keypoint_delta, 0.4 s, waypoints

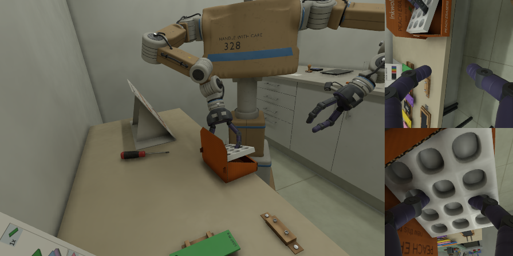R 89 358 609, 15 85 -50, 99 -14 5, 46, tips 0 -32 146, 0 31 146. L 360 274 574, -76 65 -5, 58 72 38, 44, tips 0 31 146, 0 -30 146. Base. Camera 1287, -4 40 92, 100 10 0

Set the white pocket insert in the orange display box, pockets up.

R506517485502511532474521528t500516496i500475493 L500500500502504502497497498i500500500 B500500501
